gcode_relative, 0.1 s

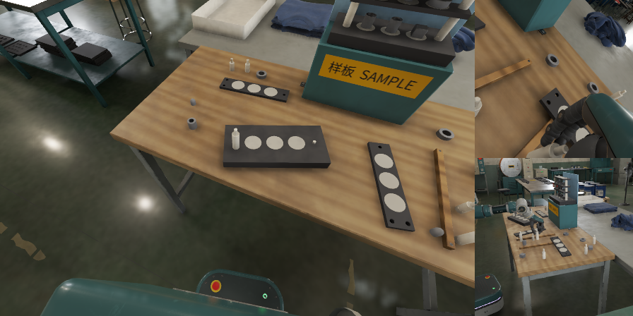R 364 -631 106, -2 0 -100, 100 6 -2, 12, tips 15 31 124, 24 57 125, 6 60 125, -10 41 58, -21 40 52. Base. Camera 120 6 505, 54 10 -83, 17 -99 0

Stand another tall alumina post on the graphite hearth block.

G91 G1 X7.8 Y22.0 Z3.5 A-0.1 B0.0 C2.3 S0.0
M100 (little) -0.5 1.1 -0.9
